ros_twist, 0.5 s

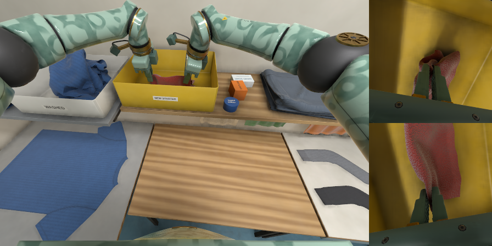R 610 -7 514, 28 24 -93, 96 -8 27, 7. L 627 138 511, 25 -2 -97, 96 -9 25, 7. Base. Head 0 48. Camera 98 0 824, 67 0 -74, 0 -100 0

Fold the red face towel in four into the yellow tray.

right_twist: {linear: {x: 0.001, y: -0.002, z: -0.016}, angular: {x: 0.00, y: -0.02, z: 0.00}}
right_gripper: {position: 0.006}
left_twist: {linear: {x: 0.002, y: 0.000, z: -0.014}, angular: {x: 0.00, y: -0.01, z: 0.00}}
left_gripper: {position: 0.004}
cmd_vel: {linear: {x: 0.000, y: 0.000}, angular: {z: 0.000}}
head: {pan: 0.00, tilt: 0.00}
